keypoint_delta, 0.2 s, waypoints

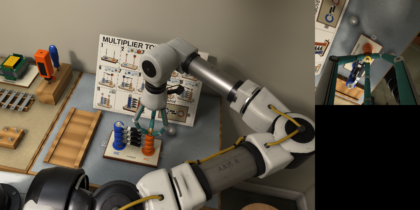R 41 733 552, 0 100 1, -17 1 -99, 16, tips 0 -14 199, 13 7 199, -13 7 199. Base. Camera 870, 6 74 67, 100 -9 0

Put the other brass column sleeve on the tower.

R501492500501500503499500495t500498500i500501500m498501500 B500500500
